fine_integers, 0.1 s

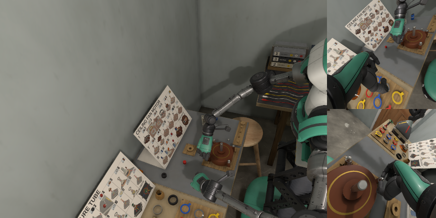R 465 73 57, -1 0 -100, -1 100 0, 2, tips 17 34 106, 18 59 107, 6 43 73, -10 41 65, -21 39 59. L 401 320 188, -11 -14 -98, -82 58 1, 31, tips 16 -15 107, 16 -78 108, 6 -44 75, -10 -40 66, -22 -39 59. Base. Camera 238 836 1235, 37 -62 -70, -91 -39 -13
46463,7326,5738,168,-31343,60,223,1750,3383,10615,1848,5889,10707,594,4324,7298,-984,4051,6520,-2137,3929,5911,40067,31992,18794,13693,-26428,1108,3090,1574,-1515,10723,1582,-7849,10759,646,-4359,7456,-992,-4013,6616,-2153,-3886,5937,0,0,0

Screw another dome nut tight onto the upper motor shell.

46437,7220,5774,-3998,-31077,32,0,1851,4473,10075,2019,5083,10290,586,4284,7024,-985,4048,6234,-2076,3931,5628,40033,31928,18831,13697,-26433,1105,3144,1578,-1522,10795,1566,-7827,10838,573,-4405,7464,-997,-4022,6574,-2128,-3888,5939,-3,1,1
